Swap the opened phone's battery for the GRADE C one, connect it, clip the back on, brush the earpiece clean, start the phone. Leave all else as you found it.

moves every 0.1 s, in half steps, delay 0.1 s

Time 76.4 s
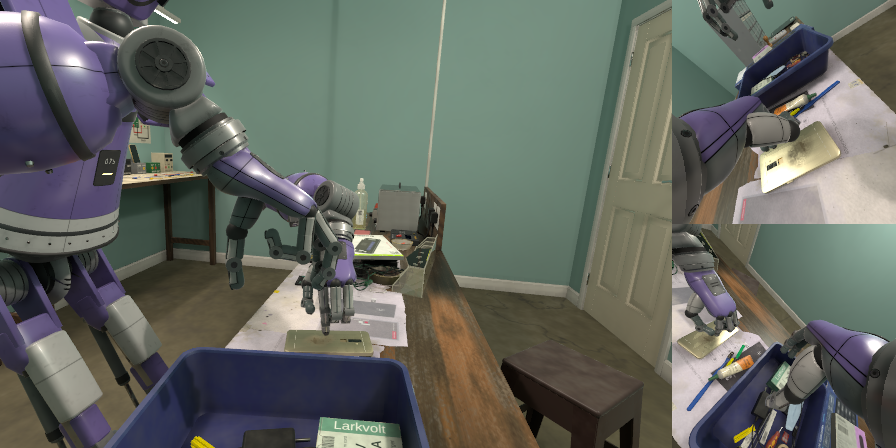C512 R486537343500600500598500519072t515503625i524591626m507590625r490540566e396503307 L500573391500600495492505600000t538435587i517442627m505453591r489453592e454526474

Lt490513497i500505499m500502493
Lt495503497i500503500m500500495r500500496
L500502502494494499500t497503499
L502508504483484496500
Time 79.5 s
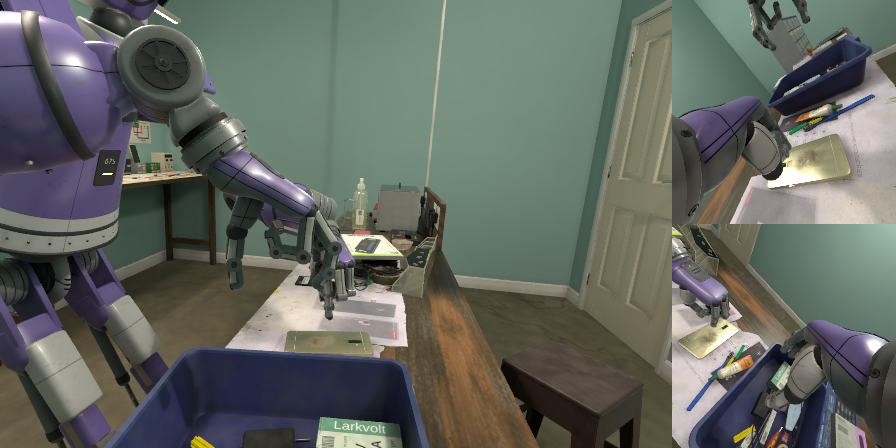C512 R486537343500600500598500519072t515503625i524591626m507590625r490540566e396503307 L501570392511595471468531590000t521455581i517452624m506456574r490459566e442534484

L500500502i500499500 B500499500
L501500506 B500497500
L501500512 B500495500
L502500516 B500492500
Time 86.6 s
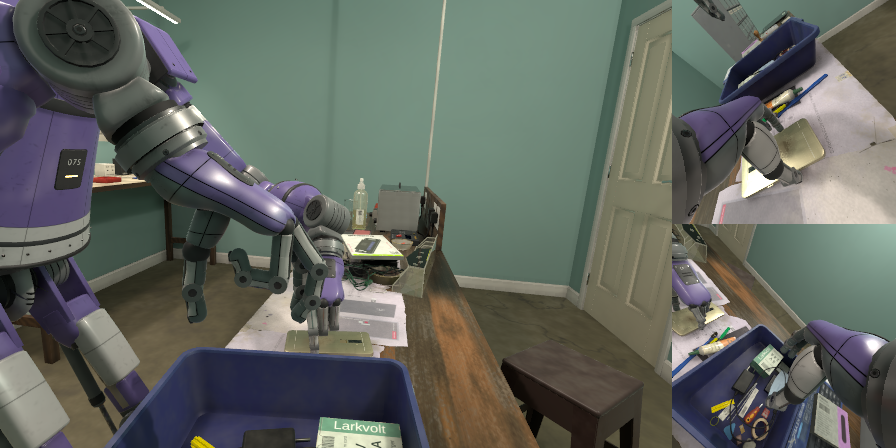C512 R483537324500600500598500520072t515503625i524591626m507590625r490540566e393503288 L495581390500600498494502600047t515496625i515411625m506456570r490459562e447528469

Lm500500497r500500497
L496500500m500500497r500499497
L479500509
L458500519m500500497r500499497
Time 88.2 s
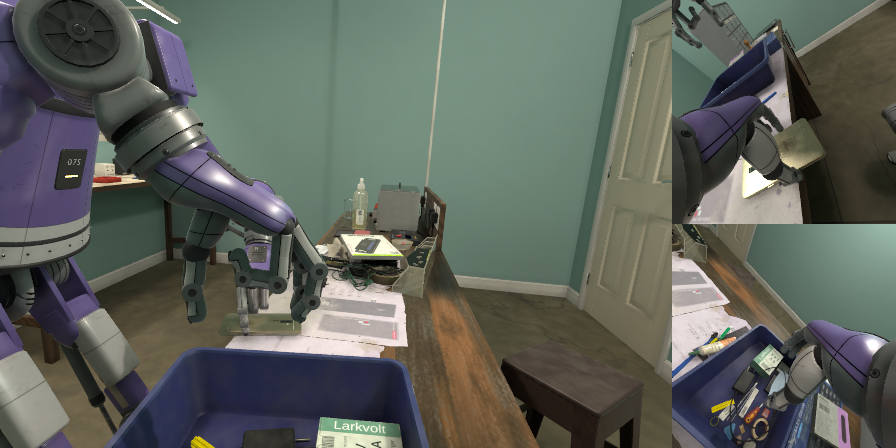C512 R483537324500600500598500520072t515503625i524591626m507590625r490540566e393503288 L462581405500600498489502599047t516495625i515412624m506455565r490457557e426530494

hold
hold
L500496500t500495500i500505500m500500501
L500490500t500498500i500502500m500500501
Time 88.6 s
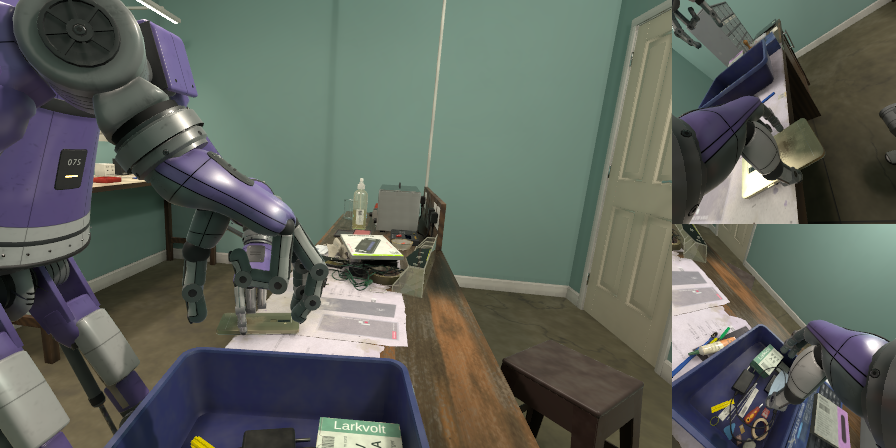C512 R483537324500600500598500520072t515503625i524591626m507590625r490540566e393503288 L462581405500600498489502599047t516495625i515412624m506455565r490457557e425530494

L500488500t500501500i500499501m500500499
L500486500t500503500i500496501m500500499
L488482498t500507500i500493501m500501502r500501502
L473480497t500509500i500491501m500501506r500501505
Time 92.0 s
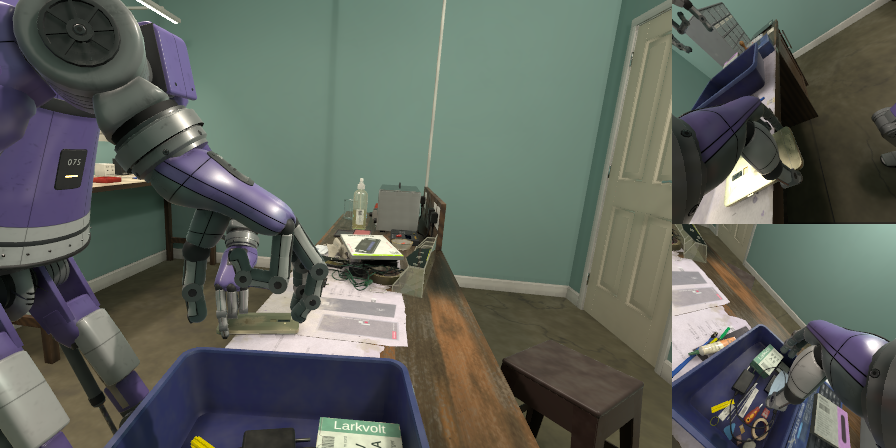C512 R483537324500600500598500520072t515503625i524591626m507590625r490540566e393503288 L454582404500600498488502599048t515497625i515412625m506456572r490460563e420531495

Lm500500497
Lm500500497r500500497
L500498500m500500497r500499497
L500484500
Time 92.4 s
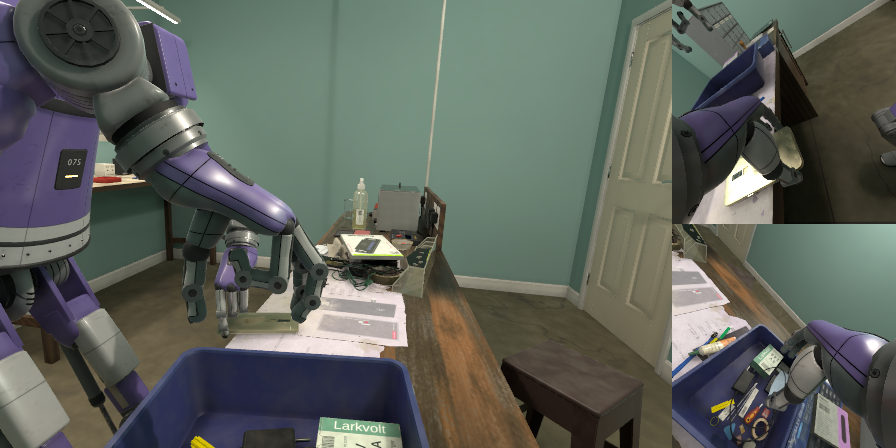C512 R483537324500600500598500520072t515503625i524591626m507590625r490540566e393503288 L454582405500600498488502599047t515496625i515412623m506456568r490460560e421531495

L502468500t501488500m500500497r500499497
L510448501
L516436502t500488500m500500497r500499498
L523428503
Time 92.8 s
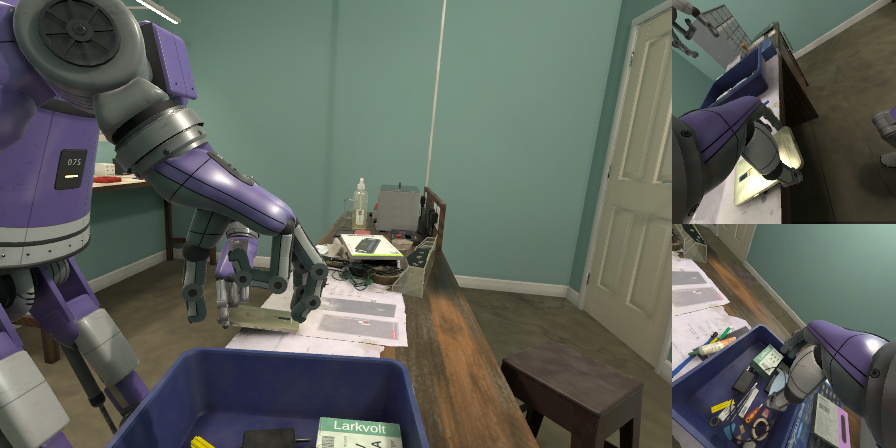C512 R483537324500600500598500520072t515503625i524591626m507590625r490540566e393503288 L455576405500600498488502599047t515496625i515412623m506456565r490459557e422530496

L527424503
L531430502m500499499r500499499
L533436504
L535438504
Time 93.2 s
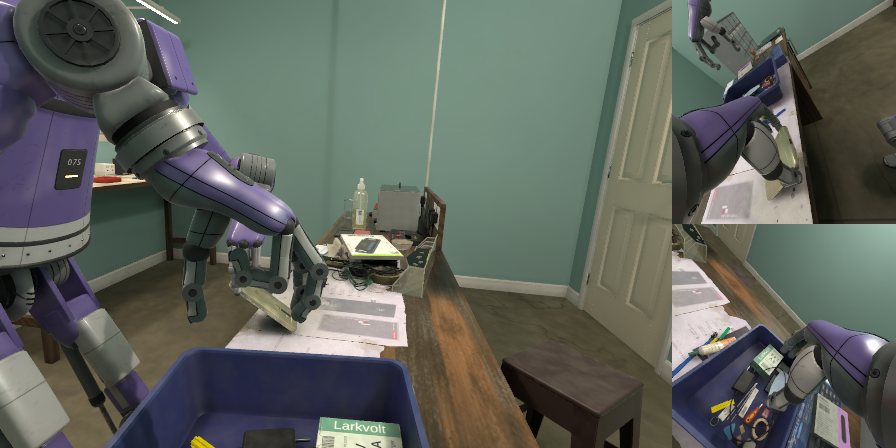C512 R483537324500600500598500520072t515503625i524591626m507590625r490540566e393503288 L460561405500600498488502599047t515496625i515412623m506456563r490458556e429526496

L535446504
L531468502
L529490503
L527502503
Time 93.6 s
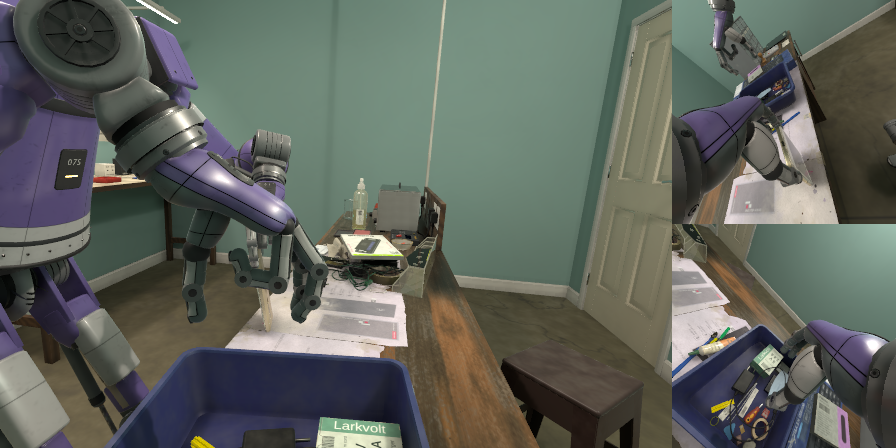C512 R483537324500600500598500520072t515503625i524591626m507590625r490540566e393503288 L467550406500600498488502599048t515496625i515412623m506455563r490457555e436522495

L527504503
L529504505
L533504504
L539508505
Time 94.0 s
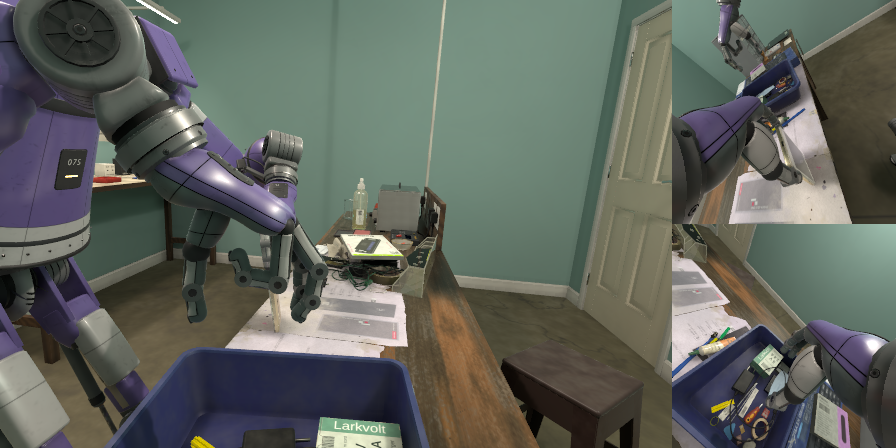C512 R483537324500600500598500520072t515503625i524591626m507590625r490540566e393503288 L473551407500600498489502599048t515496625i515412623m506455563r490457555e438521494

L543510507
L551514508
L562520509
L566530510
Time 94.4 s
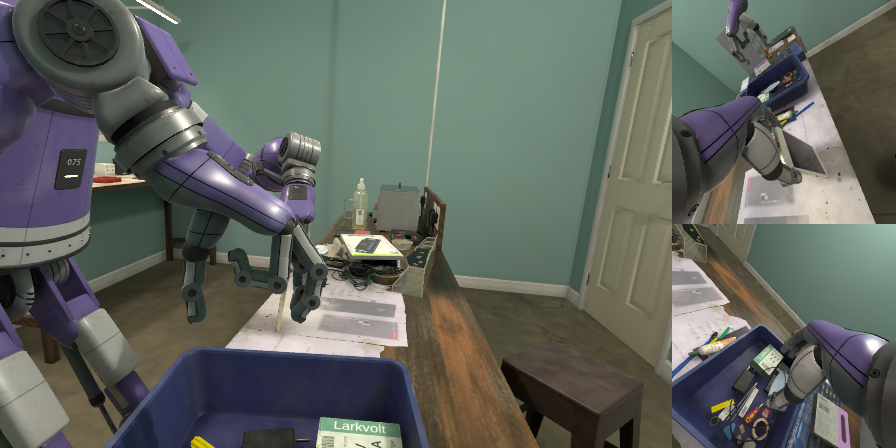C512 R483537324500600500598500520072t515503625i524591626m507590625r490540566e393503288 L483552408500600498488502599048t515496625i515412623m506455563r490457555e442520492

L566542510
L562554511
L555558507
L545564507
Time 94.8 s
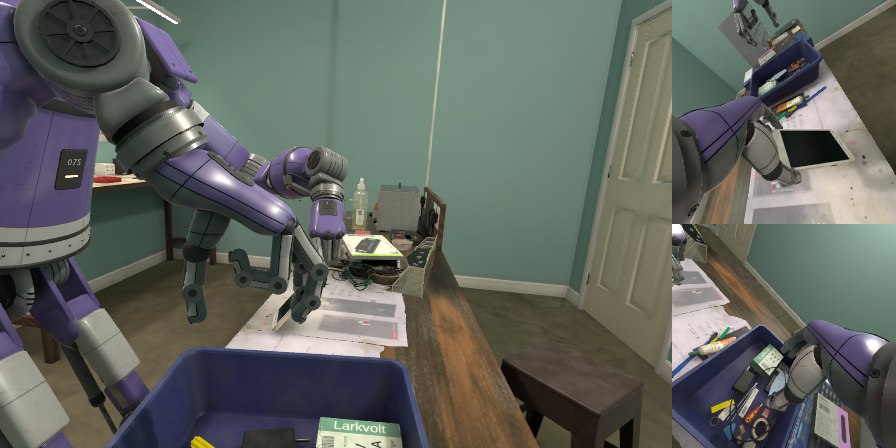C512 R483537324500600500598500520072t515503625i524591626m507590625r490540566e393503288 L496559409499600498489502599048t514496624i515412623m506455563r490457555e446521486

L537566504
L525560503
L516552502
L510544501
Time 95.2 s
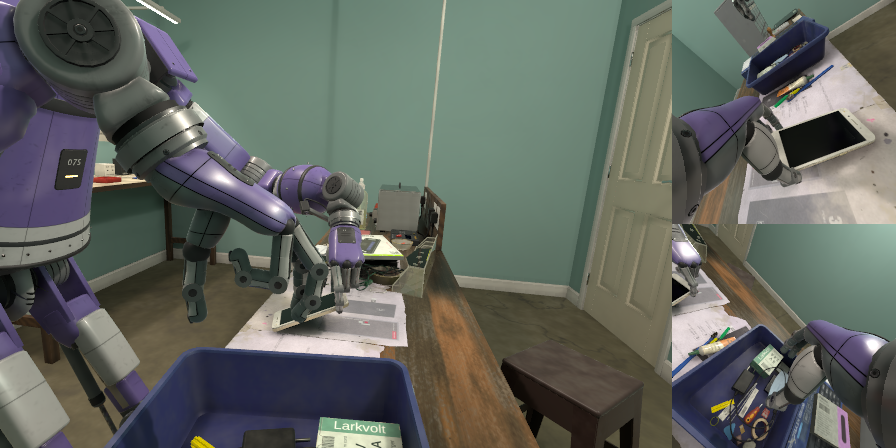C512 R483537324500600500598500520072t515503625i524591626m507590625r490540566e393503288 L505572410500600498488502599048t515496625i515412623m506455563r490457555e447523480

L506532501
L502524500
L500518502
L500512502
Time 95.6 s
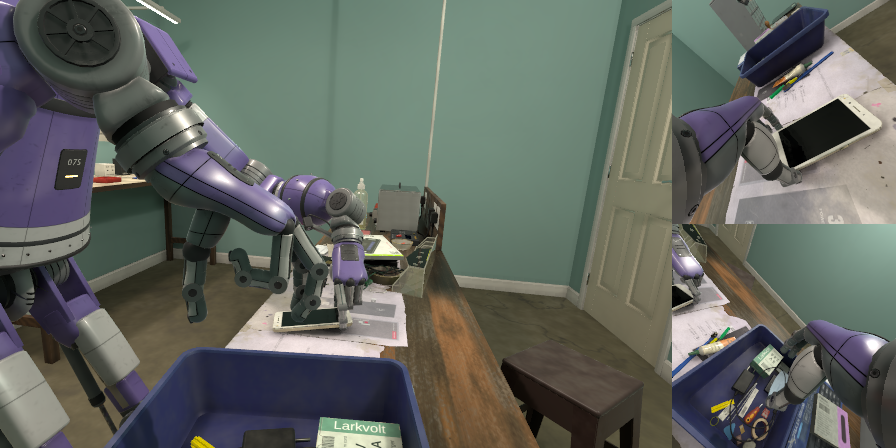C512 R483537324500600500598500520072t515503625i524591626m507590625r490540566e393503288 L506580410500600498488502599048t515496625i515412623m506455563r490457555e447524477

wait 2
L500502500
Lt500492500i501509500
Lt500497500i500503500
Lt500501500i500500501
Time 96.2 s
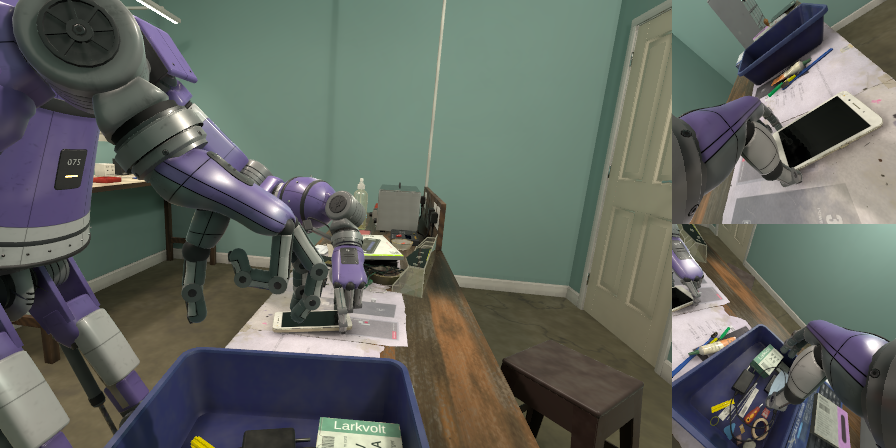C512 R483537324500600500598500520072t515503625i524591626m507590625r490540566e393503288 L506581411500600499488501599048t515496624i515412623m506455563r490457555e447525477

L500502500t500501500i500499502
Lt500502500i500498502
Lt500503500
Lt500507500i500494501m500500502r500501502
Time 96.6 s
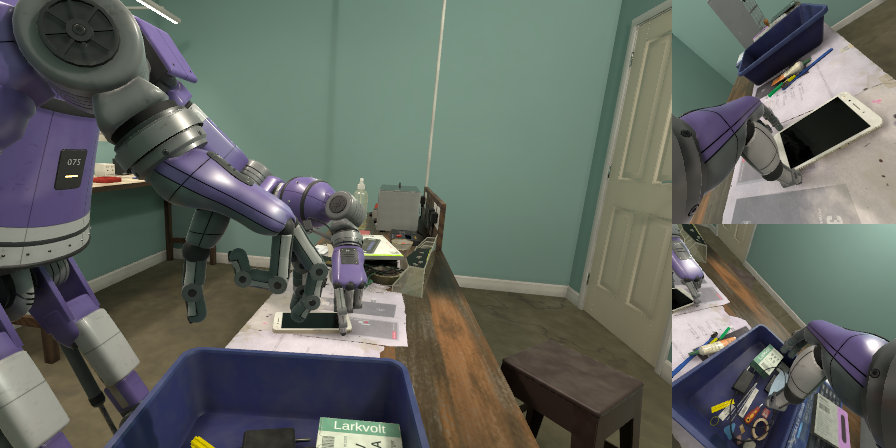C512 R483537324500600500598500520072t515503625i524591626m507590625r490540566e393503288 L506581411500600499488501599050t515497624i515409625m506455563r490457555e447525477

Lt500509500m500501506r500501505
Lt500509500m500502507r500502508
Li500499500m500501507r500502507
Lm500500506r500501505
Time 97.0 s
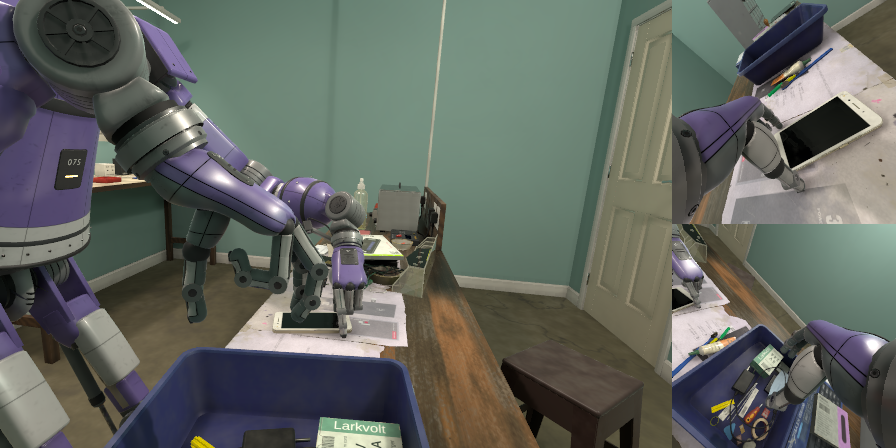C512 R483537324500600500598500520072t515503625i524591626m507590625r490540566e393503288 L506581411500600499488501599062t515507624i515403626m506457569r490459561e447525477

Lr500500503
Lt500499500r500500502
Lm500500501
Lt500498499m500500501
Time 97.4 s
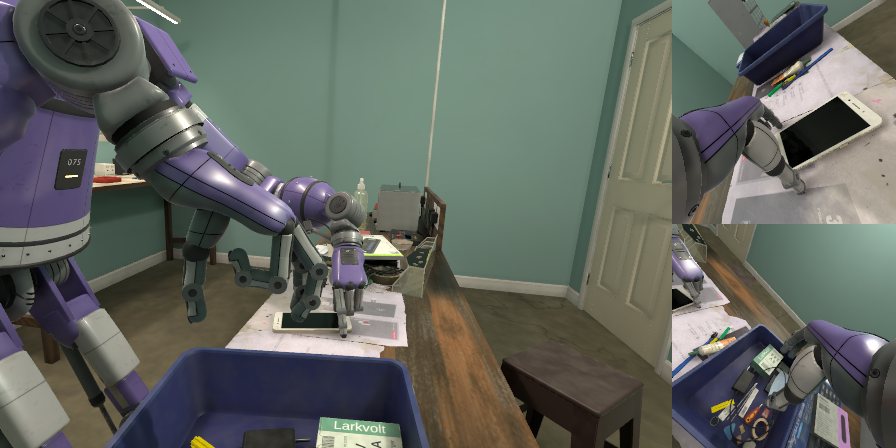C512 R483537324500600500598500520072t515503625i524591626m507590625r490540566e393503288 L506581411500600499488501599063t515507624i515403626m506456573r490460566e447525477

L500498500t500498499
L500486500t500497499
L500472500t500498500
L502456500
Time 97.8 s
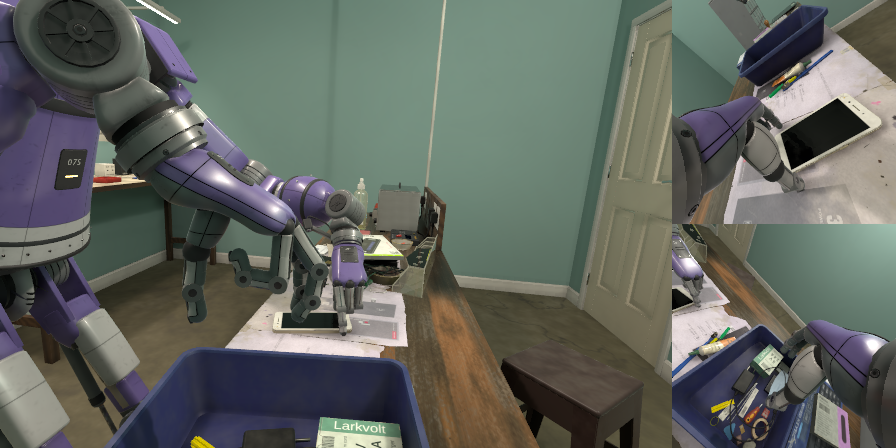C512 R483537324500600500598500520072t515503625i524591626m507590625r490540566e393503288 L506579411500600498488502599060t515505623i515403626m506457574r490460566e447525477

L500450500t500499501
L500464500
hold
hold
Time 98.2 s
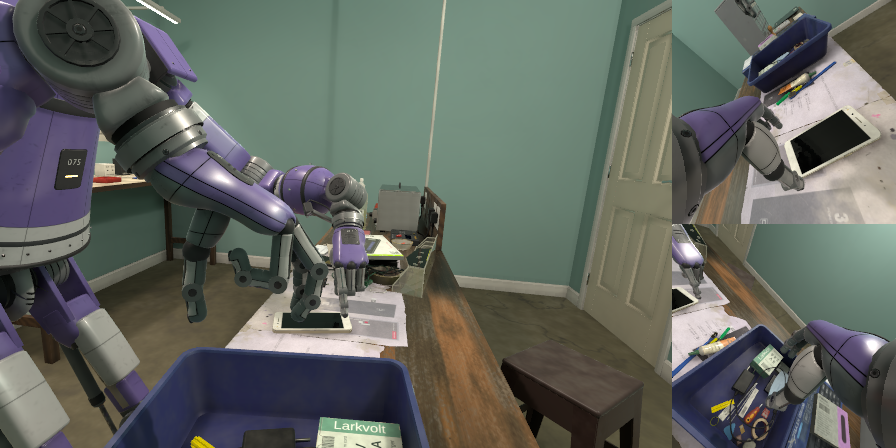C512 R483537324500600500598500520072t515503625i524591626m507590625r490540566e393503288 L506571411500600498488502599059t515504624i515403626m506457574r490460566e448522480

hold
L498460484500486500500t500494500i500505500
L494426468500470500500t500491498i500510495
L494430465500462500500t500488491i500511492
L492462467500462500500t500488485i500511486
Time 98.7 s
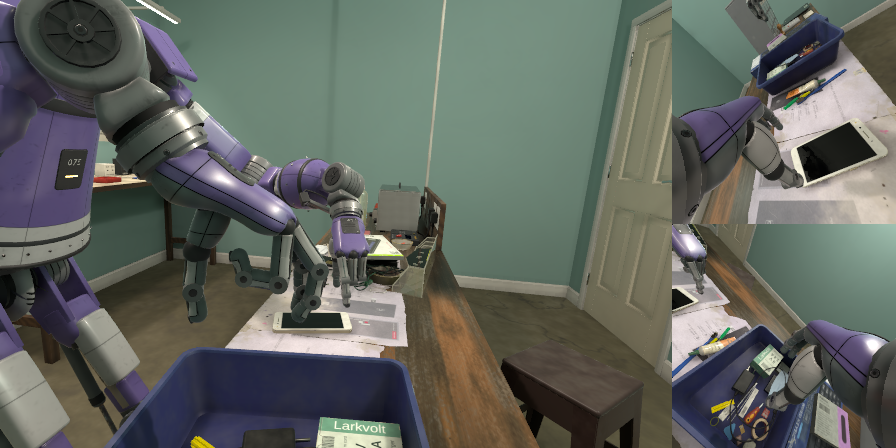C512 R483537324500600500598500520072t515503625i524591626m507590625r490540566e393503288 L506564407501600498478502598051t515498624i515409625m506457574r490460566e448521481

L494482467500462500500t501490485i501511486
L494490467500462500500t501490489i501510490
L494496470500462502500t501495495i501503495
L492500469500462502500i500502499
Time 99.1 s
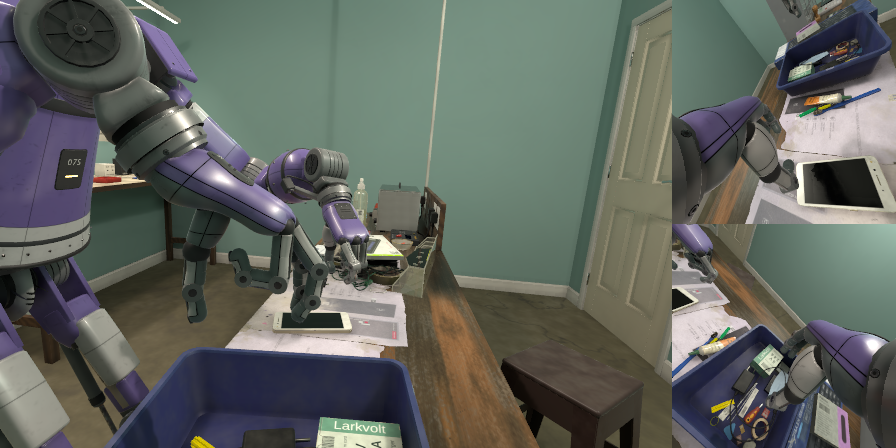C512 R483537324500600500598500520072t515503625i524591626m507590625r490540566e393503288 L505558401501600499452501588029t516484608i516424609m506457574r490460566e447524478

L494502470500462500500t500499500
L494500468500462500500t500497499i501504499m500500499r500500499
L494500470500462500500t500498500i500501500m500499500r500500501
L494500468500462500500t500498500i500502500m500500499r500500499
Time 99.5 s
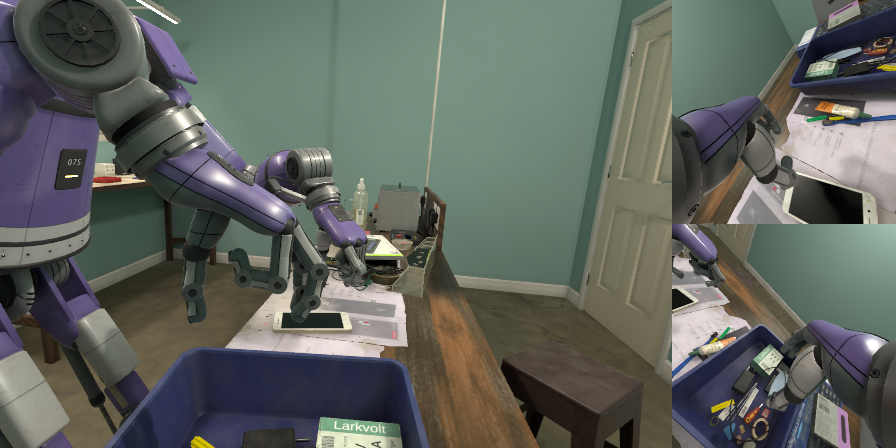C512 R483537324500600500598500520072t515503625i524591626m507590625r490540566e393503288 L503558394500600499429501571024t516481606i516426607m506457574r490460566e445528472

L494500468502462500500t500500501i500500501m500500501r500500501
L494500468502462500500t500501500i500502500m500501500
L494500468502462500500t501497499i501504499m500500498r500500498
L494502470500464500500t500499500i500499500m500500501r501500500
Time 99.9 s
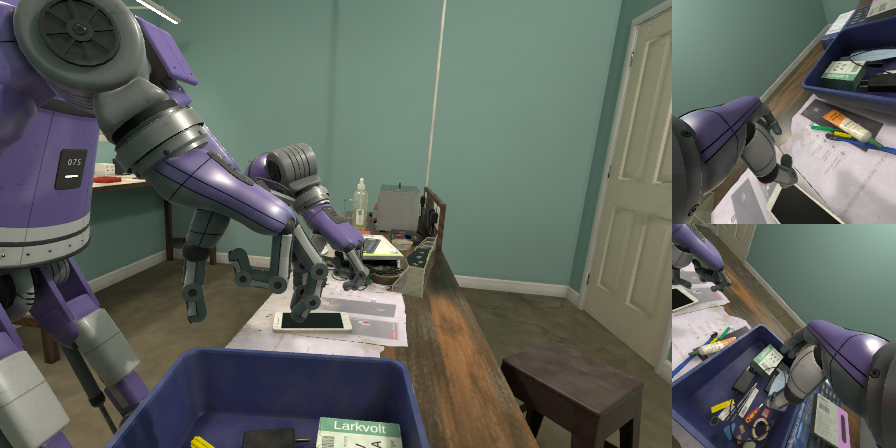C512 R483537324500600500598500520072t515503625i524591626m507590625r490540566e393503288 L502558388500600499412500548022t516479607i517428608m506456574r490460566e444532462

L494502470500464500500i500498500m500500501r500500501
L494502470502462500500r500500501
L494504468502462500500t500501500
L494510467502462500500e495498444
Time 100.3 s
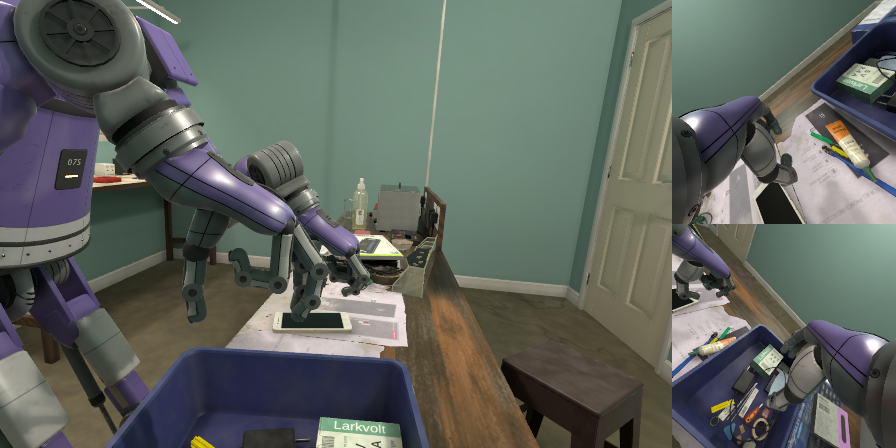C512 R483537324500600500598500520072t515503625i524591626m507590625r490540566e393503288 L501558381500600500402500522021t516478607i517427607m506457575r490460566e442534450

L494524468500462500500
L494538468500464500500e496494454
L494566467502468500500e506488465
L496584470502472498500e513484472
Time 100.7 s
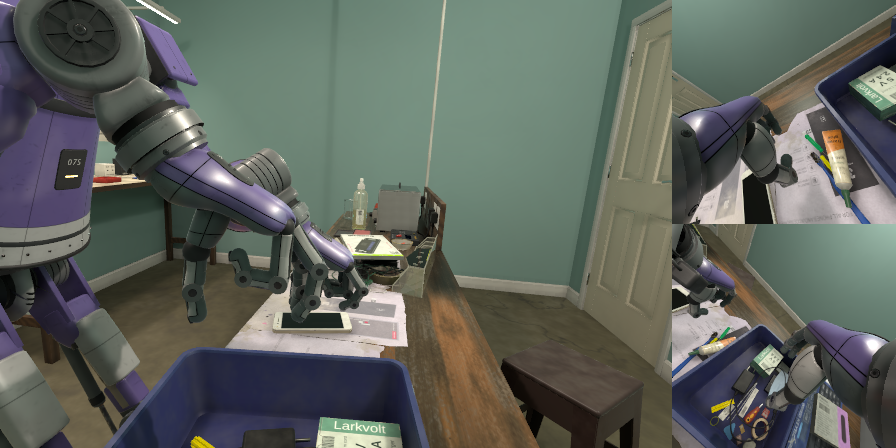C512 R483537324500600500598500520072t515503625i524591626m507590625r490540566e393503288 L499563374499600500400499494022t517479606i517427607m506457575r490460566e440533438

L496562484500482500500e508490483
hold
L500500500
hold
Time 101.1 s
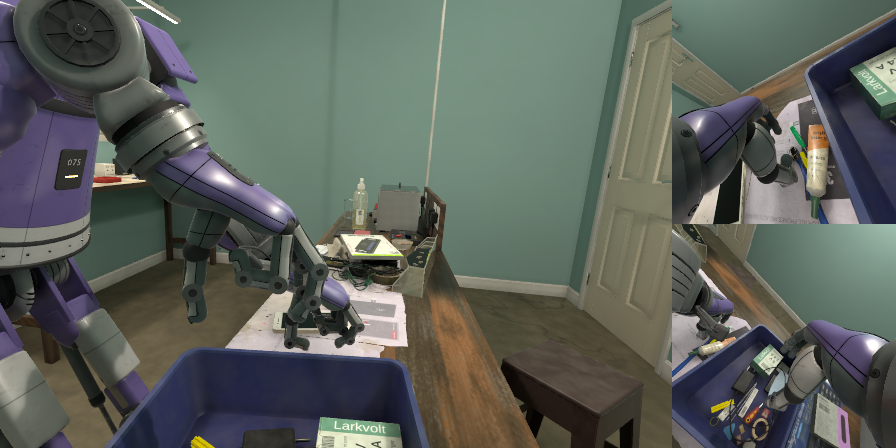C512 R483537324500600500598500520072t515503625i524591626m507590625r490540566e393503288 L499575370500600500402500480022t517479606i517427607m506457575r490460566e442531434

hold
Rt500498500i499502500m499495499
Rt500494500i496507500m498474490
Rt500489499i493512499m499460472
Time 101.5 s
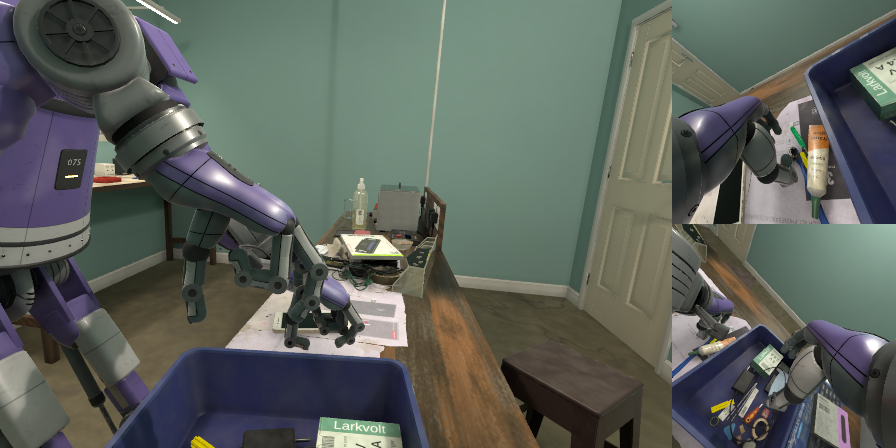C512 R483537324500600500598500520072t515502625i523592626m506587624r490540566e393503288 L499575370500600500402500480022t517479606i517427607m506457575r490460566e442531434

Rt500487498i493512498m500462457
Ri495508498m503478464
hold
Rm500498493
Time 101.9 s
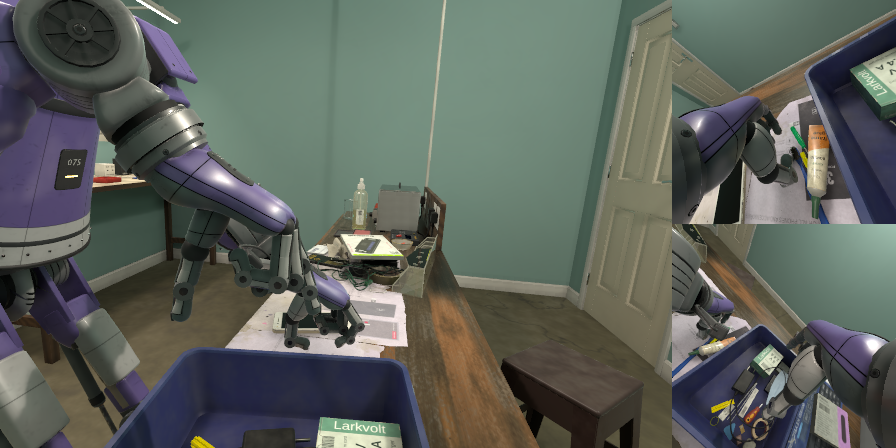C512 R483537324500600500598500520071t515489623i516605624m506544581r490540566e393503288 L499575371500600500402500480022t517479606i517427607m506457575r490460566e442531434

Rm500500495
Rm500500496
Rm500500497 L500504500
L498518500500496500500e504496503
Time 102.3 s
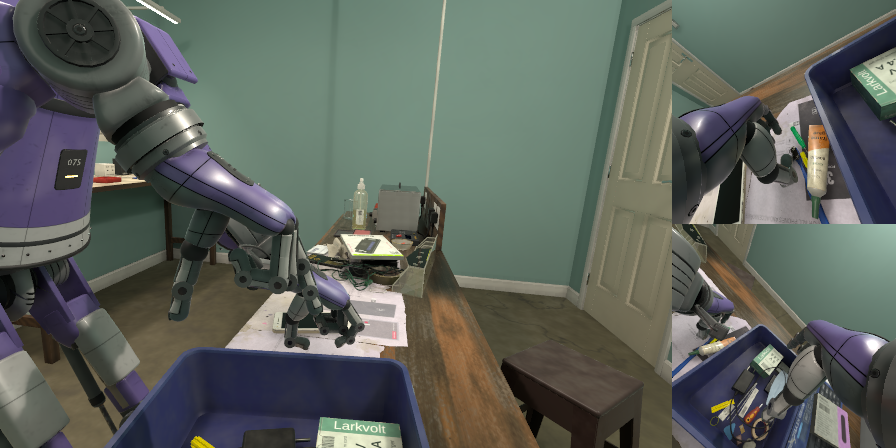C512 R483537324500600500598500520072t515488623i515606624m506544575r490540566e393503288 L499575371500600500402500480022t517479606i517427607m506457575r490460566e442531434

L496532502e509494505
L498532502500496498500e507496505
L498528502e504498503
L498522502500498500500e506496503
